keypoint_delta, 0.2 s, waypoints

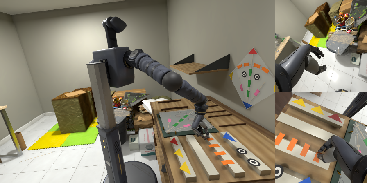R 351 529 717, 46 82 -34, -87 49 0, 0, tips 15 36 124, 16 54 126, 7 44 74, -10 40 66, -21 39 59. L -250 318 1614, 0 100 0, 72 0 -69, 33, tips 15 -23 125, 24 -71 126, 6 -71 125, -10 -40 66, -21 -39 59. Base. Camera 1427, -3 27 96, 99 11 0

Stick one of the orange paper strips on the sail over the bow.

R500498499504499500496503500t499505500i501497500m500500498r500500500l500500500 L500500501503500495497500502t500500500i500500500m500500500r500500500l499500500 B500500500
